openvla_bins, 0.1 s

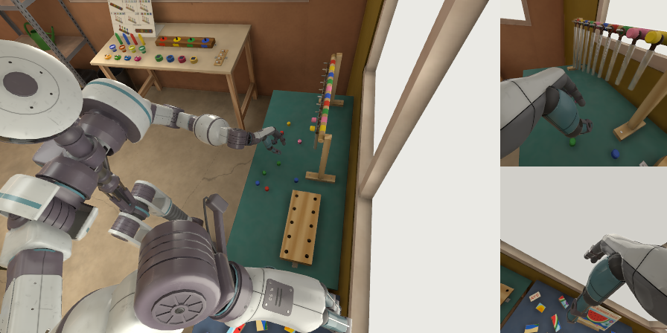R 69 229 448, 13 54 83, 96 15 -25, 119, tips 21 -14 152, 30 130 154, 6 130 155. L 152 -98 1334, 68 56 47, -42 83 -37, 20, tips 22 -30 153, 23 -86 154, 9 -55 93. Base. Camera 1253, -13 -54 -83

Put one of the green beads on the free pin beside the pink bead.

128 128 128 128 128 128 255 128 128 128 128 128 128 128 128 128 118 142 139 136 113 140 43 128 128 128 128 128 128 128 128 128 128 128 128
